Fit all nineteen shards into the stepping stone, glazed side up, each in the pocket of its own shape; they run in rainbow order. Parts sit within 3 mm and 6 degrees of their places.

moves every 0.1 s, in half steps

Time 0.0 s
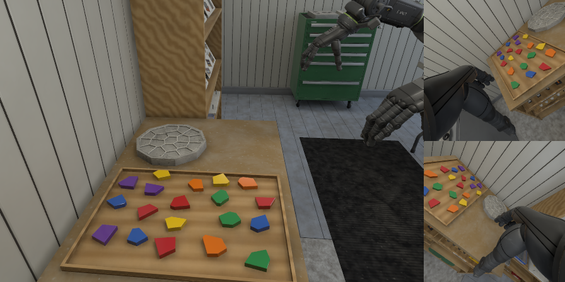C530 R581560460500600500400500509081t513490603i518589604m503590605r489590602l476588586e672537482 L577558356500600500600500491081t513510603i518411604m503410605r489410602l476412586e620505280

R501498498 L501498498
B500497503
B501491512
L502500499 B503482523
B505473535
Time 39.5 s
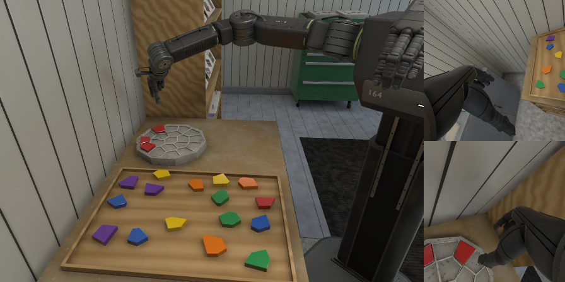C530 R447600508500600500460500592037t513505605i512574606m505537562r492534555l482533550e532539507 L572534363500600500577500563081t513510603i518411604m503410605r489410602l476412586e660481338

hold
hold
R513498496500494500500t500499500i500501500
R518498490500486500500t500504500i500496500l501500499
R525498480500468500500t500501500i500499500l501500500
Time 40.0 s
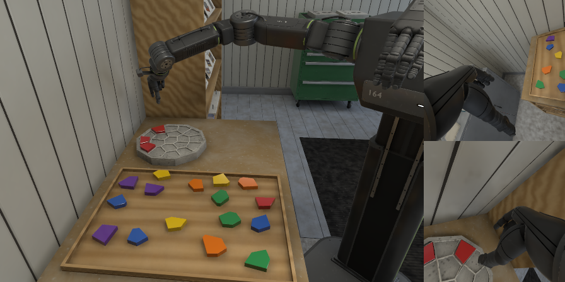C530 R448600507500600500455500590036t513506605i512572606m505537562r492534555l482533550e533539508 L572534363500600500577500563081t513510603i518411604m503410605r489410602l476412586e660481338

R532498469500452500500t500503500i500498500
R542498458500432500500t500508500i501493500m500500498r500500498l500500499
R549500447498418499500t500501500i500499500m499500500r499500500l499500500
R555500441498408499500t500498500i500501500m500500501
R557498439498404499500r500500501l500500501
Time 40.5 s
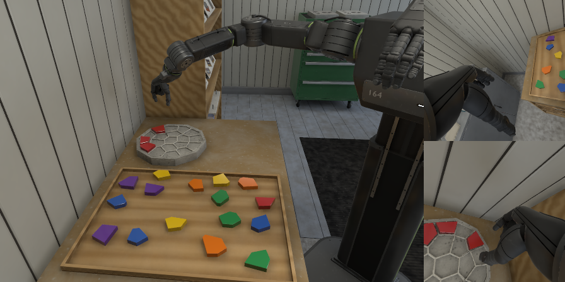C530 R456600497500600500417500555033t513508605i513570606m505536562r491533555l482533550e543543521 L572534363500600500577500563081t513510603i518411604m503410605r489410602l476412586e660481338

R557498439500404500500
R558500438500402500500
R558500438498402499500
R557500439498402499500
R557500439498402499500
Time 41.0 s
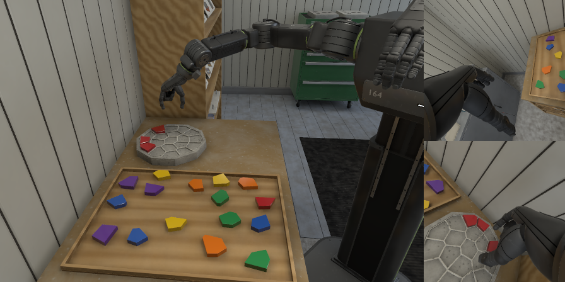C530 R466600486500600501400500496035t513506605i512571606m505537563r492533555l482533550e555549529 L572534363500600500577500563081t513510603i518411604m503410605r489410602l476412586e659481338

R557500439498402499500e507508504
R556500437498402499500
R556500437498402499500
R556500437498402499500
R558500436498402499500
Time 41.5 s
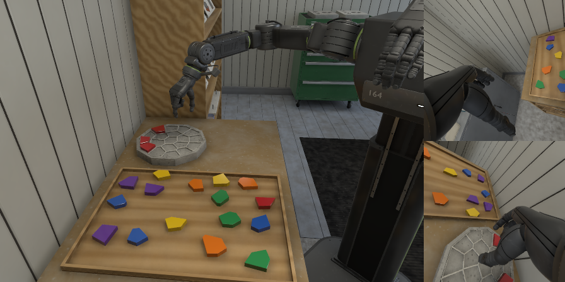C530 R478600473500600501431501428035t513506605i512571606m505537563r492533555l482533550e558550531 L572534363500600500577500563081t513510603i518411604m503410605r489410602l476412586e659481338

R558498436498402499500
R558498436498402499500
R558498436498402499500
R558498436497402497500
R556498437497402497500
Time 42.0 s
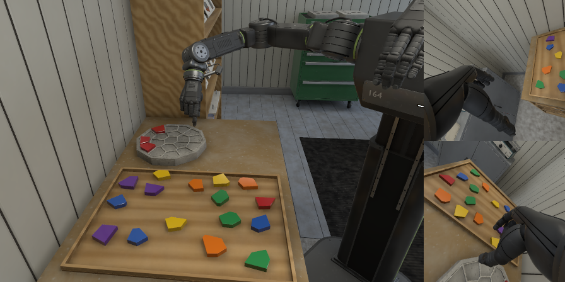C530 R489600460499600501493501400035t513506605i512571606m505537563r492533555l482533550e551547527 L572534363500600500577500563081t513510603i518411604m503410605r489410602l476412586e660481338

R556500437499402496500
R556500437499402498500
R558498436499402498500
R558498438499402498500
R557498439499402498500e431466410
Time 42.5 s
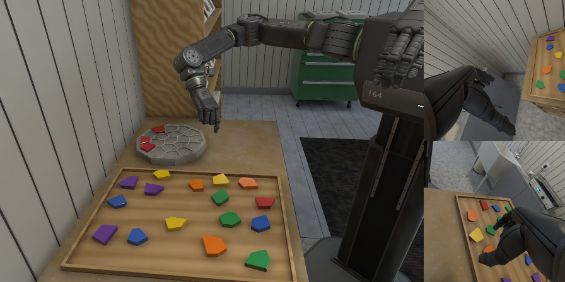C530 R499600447500600500559501420035t513506605i512571606m505537563r492533555l482533550e539542516 L572534363500600500577500563081t513510603i518411604m503410605r489410602l476412586e660481338

R557500439499402498500e430468402
R556500437499402498500e436448392
R558500438499404498500e439430376
R557498441500404500500e450410365
R556498443500406500500e462410355
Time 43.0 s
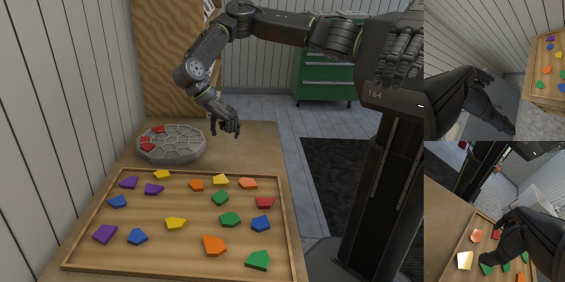C530 R510600434500600500597500477035t513506605i512571606m505537563r492533555l482533550e528530496 L572534363500600500577500564081t513510603i518411604m503410605r489410602l476412586e660481338

R556502443501406502500e472428354
R557514441501404502500e479454356
R557526441500404500500e484478359
R555542441499402498500e490498357
R553556440499404498500e495516359
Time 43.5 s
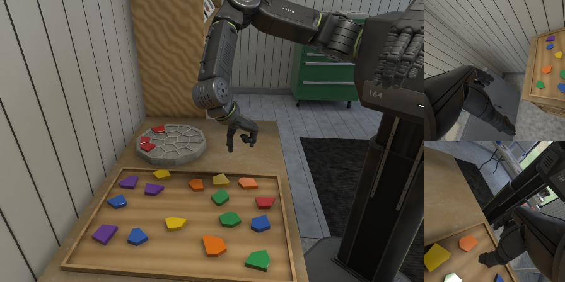C530 R521605422500600500589500545035t513506605i512571606m505537563r492533555l482533550e524518468 L572534363500600500577500563081t513510603i518411604m503410605r489410602l476412586e659480338

R555572439499404498500e498538365
R555582439500404500500e504552369
R555588441500406500500e512558375
R552586444500410500500e519560383
R546578452498422501500e521556404
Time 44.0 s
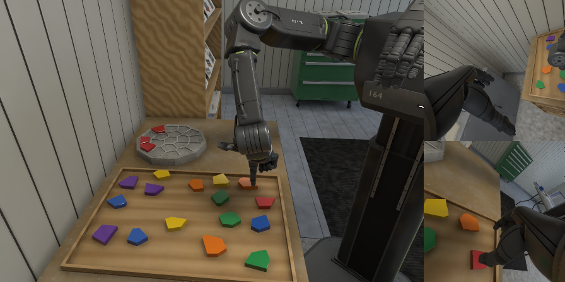C530 R531622410500600501542499591035t513506605i512571606m505537563r492533555l482533550e527525441 L572534363500600500577500564081t513510603i518411604m503410605r489410602l476412586e659481339

R538564461498438501500e521548425
R527546473498458501500
R518530484498474501500
R510516493
hold
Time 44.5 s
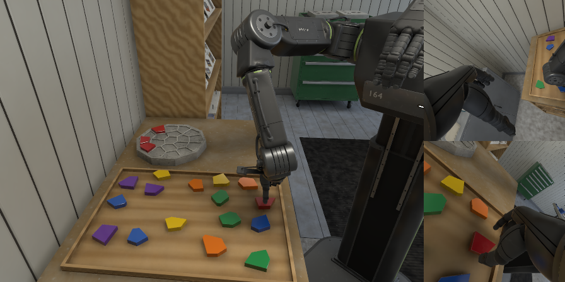C530 R535630405500600500517500598035t513506605i512571606m505537563r492533555l482533550e530531430 L572534363500600500577500563081t513510603i518411604m503410605r489410602l476412586e659481339

hold
hold
R502518499t500503500i500499500
R502534499502502499500t500505500i500497500
R502540499
R504536499t500504500i500497500
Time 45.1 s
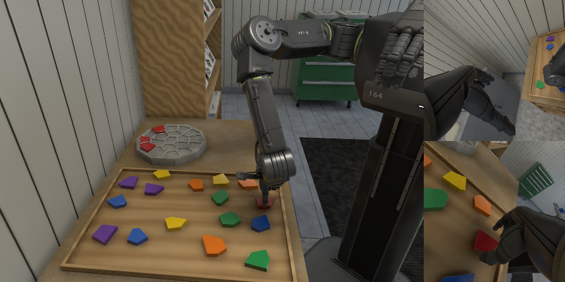C530 R535634405500600501518499598030t513510605i512569606m505537563r492533555l482533550e530535429 L572534363500600500577500563081t513510603i518411604m503410605r489410602l476412586e659481339

R504524499t500504500i500496500
R504514501i500495500
Rt500504500i500495500
Rt500504500i500494500
Rt500504500i500494500
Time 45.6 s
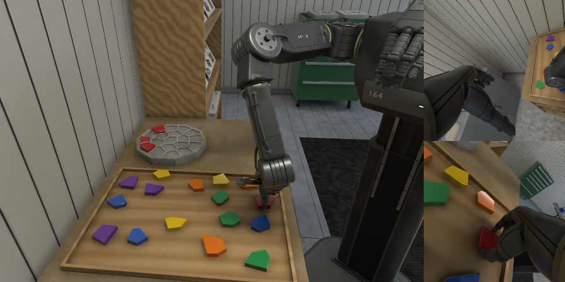C530 R535637405500600501518499598022t513515605i513563606m505537563r492533555l482533550e530537428 L572534363500600500577500563081t513510603i518411604m503410605r489410602l476412586e659481339

Rt500504500i500493500
Rt500503499i501495499
Rt500509498i501491498m500500498r500501498l500500498
Rt501514497i502487496m500500497r500500497l501500498
Rt501515497i502487497
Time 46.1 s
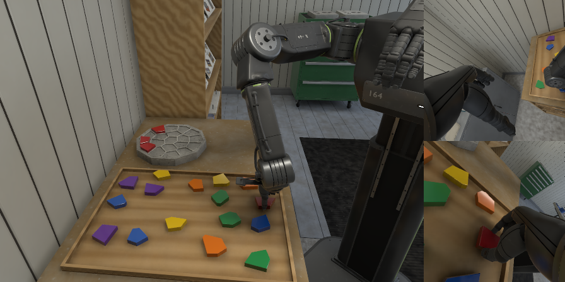C530 R535637405500600501518499598019t513516604i513560605m506537561r492534554l482533549e530537428 L572534363500600500577500563081t513510603i518411604m503410605r489410602l476412586e659481339

R504494499t501515497i502486496m500500497r500500498l501500498
R504482499m500500497r500500498e499490504
R501466502500504500500r500500498l500500498
R498452507500510500500m500500497r500500498l500500498
R488444516500524500500
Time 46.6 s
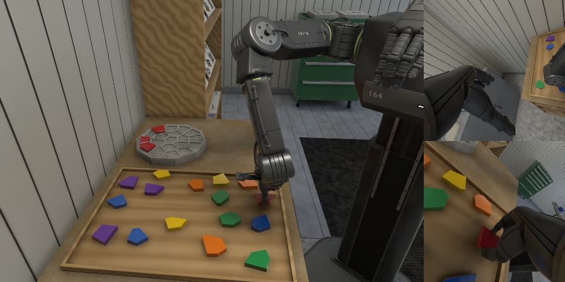C530 R535633405500600500520500598019t513516604i513559605m506537557r492534551l482533546e530533430 L572534363500600500577500563081t513510603i518411604m503410605r489410602l476412586e659481339

R477444528500540500500m500500497r500500498l500500498
R464456540500560500500e474482571
R453474550500576500500e470504578
R446488556500586500500i501487497m500501498r500501498l500501499e465528598
R443496559501592502500e467540611
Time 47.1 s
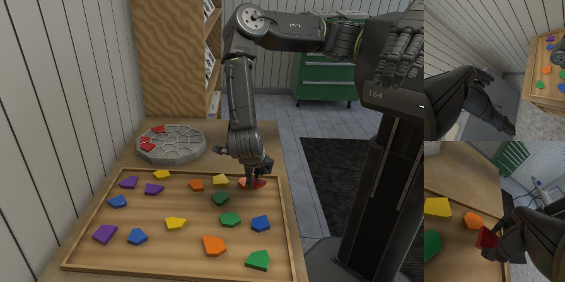C530 R527625413500600500558500581019t513516604i513559605m506537554r492534549l482533544e524529445 L572534363500600500577500563081t513510603i518411604m503410605r489410602l476412586e659481339

R440500564502596501500e473550617
R441500566502598499500e482548612
R441500566500598500500t502515497i502486497r499501499l500501499e490548612
R441500566500596500500e498544603
R443500566501596502500e504550603
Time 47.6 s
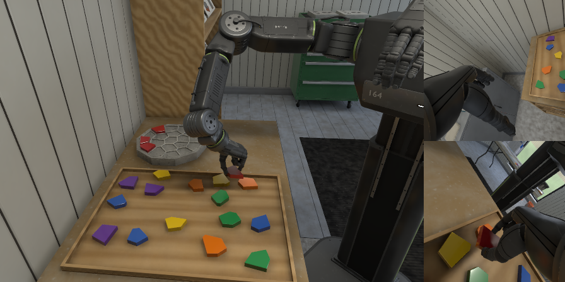C530 R514625426501600500597499524019t513517604i513560605m506538553r491535547l482535543e521536470 L572534363500600500577500563081t513510603i518411604m503410605r489410602l476412586e660481338

R440500564501596502500
R442500564502596499500
R440500564500596500500e521542581 Le473498506
R441498566500596500500e526540578
R443498566501596502500e529534573
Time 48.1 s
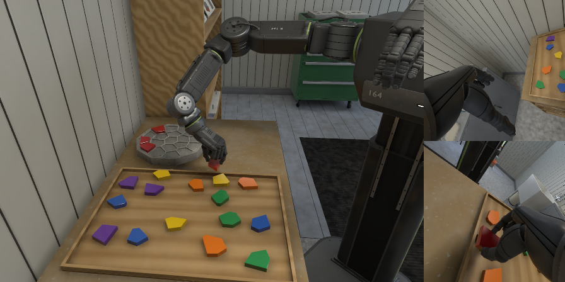C530 R500625439501600500590499457019t514517604i513560606m506538553r491535547l482535543e525543492 L572534363500600500577500563081t513510603i518411604m503410605r489410602l476412586e660481338

R443498566502596499500e529528560
R442498564502596499500e526522551
R442498564500596500500e527514546
R442500564501596502500
R442498564501596502500
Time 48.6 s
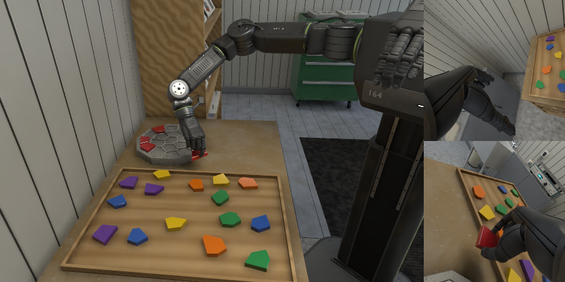C530 R487625453501600500541499409019t514517604i513560606m506538553r491535547l482535543e533546507 L572534363500600500577500563081t513510603i518411604m503410605r489410602l476412586e660481338

R442498564501598502500
R444496563501598502500
R444496563501596502500
R446496563501596502500
R445496561501596502500t500515497r500501500
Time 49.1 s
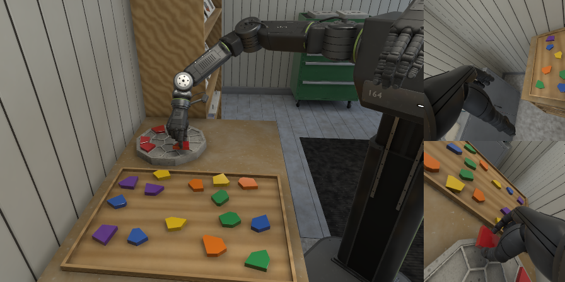C530 R473625466501600499473499404019t514517604i513560606m506538553r491535547l482535543e540546517 L572534363500600500577500563081t513510603i518411604m503410605r489410602l476412586e660481338

R445496559500596500500
R445496559500596500500
R447496558502596501500
R446498556502596501500
R444498557502596501500
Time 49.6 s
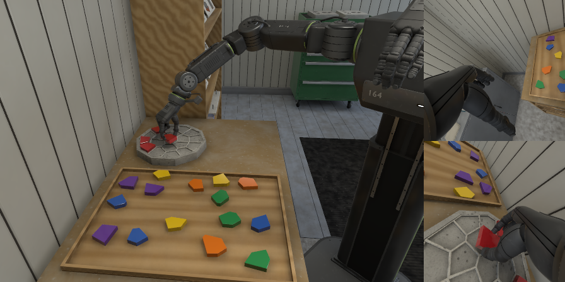C530 R462625478501600499421500438019t513517604i513560606m506538553r491536547l482535543e543546520 L572534363500600500577500563081t513510603i518411604m503410605r489410602l476412586e660481338

R444498557502598501500
R444498557503598503500
R443498559503598503500
R446498556503594503500
R451498553504588501500
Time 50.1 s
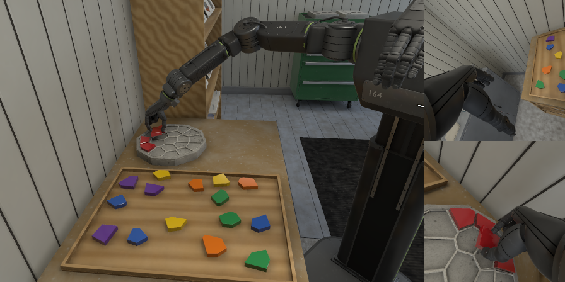C530 R447625492501600498400501510019t513517604i513560606m506538553r491536547l482535543e537546514 L572534363500600500577500563081t513510603i518411604m503410605r489410602l476412586e660481338

R461500543504574501500
R472506532504558501500
R484510517502538501500
R496514507502522501500
R505510503
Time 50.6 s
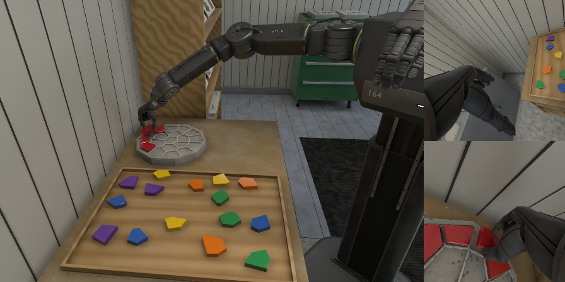C530 R440627499500600499412500548019t513517604i513560606m506538553r491536547l482535543e531548503 L572534363500600500577500563081t513510603i518411604m503410605r489410602l476412586e660481338

R510506499
hold
R511498496502500499500
hold
hold
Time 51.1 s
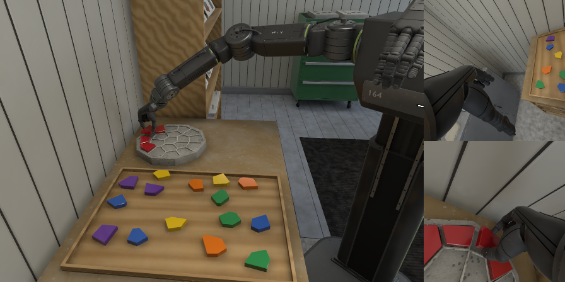C530 R439628499500600500413500549019t513517604i513560606m506538553r491536547l482535543e530549502 L572534363500600500577500563081t513510603i518411604m503410605r489410602l476412586e660481338

R511502496502496499500
R513510496502494499500
R513516496502494499500
R513516496502496499500
R512512498
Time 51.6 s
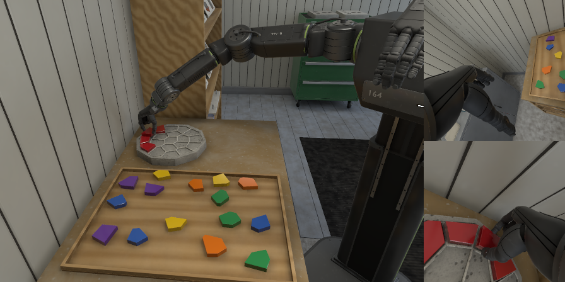C530 R439631499500600501411500546019t513517604i513560606m506538553r491536547l482535543e529550501 L572534363500600500577500563081t513510603i518411604m503410605r489410602l476412586e660481338

R512508498
hold
hold
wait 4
R513494496
hold
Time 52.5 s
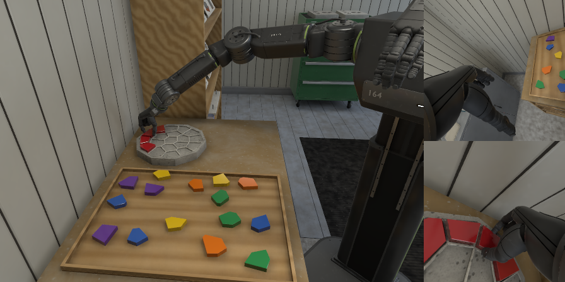C530 R439632499500600501411500546019t513517604i513560606m506538553r491536547l482535543e529551500 L572534363500600500577500563081t513510603i518411604m503410605r489410602l476412586e660481338

hold
hold
R512498498t501511498i501489497
Rt500504499i500496499
R514496498t500499500i500501500
R514490498t500499500i500501500
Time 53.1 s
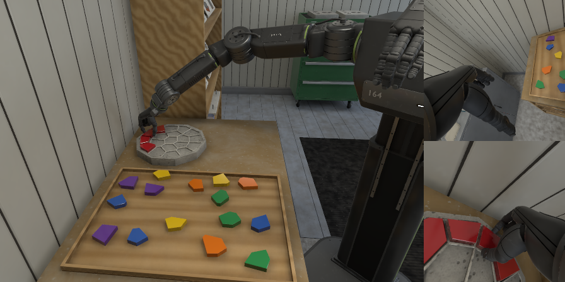C530 R439632499500600501411500546021t513516604i512561605m506538553r491536547l482535543e529551500 L572534363500600500577500563081t513510603i518411604m503410605r489410602l476412586e660481338

R512482498t500498500i500502500
R513472496500498500500t500498500i500502500
R518464490502494499500t500495500i501506500m500500501r500499501l500500501
R523462480502486499500t500490500i501511500m500499505
R535470458502470499500t500487500i500514500m500498506r500498505l500498504
